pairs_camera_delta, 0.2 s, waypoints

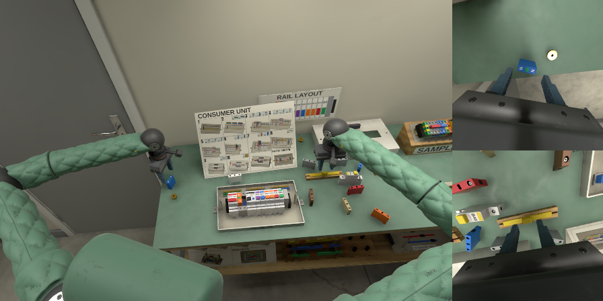R 415 68 1140, 10 68 73, -99 9 4, 37. L -253 101 1175, 10 67 73, -30 72 -62, 61. Camera 992, -10 -67 -73

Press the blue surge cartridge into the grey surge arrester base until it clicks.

R: position x=+0 y=+0 z=+0 | L: position x=+2 y=+0 z=+0
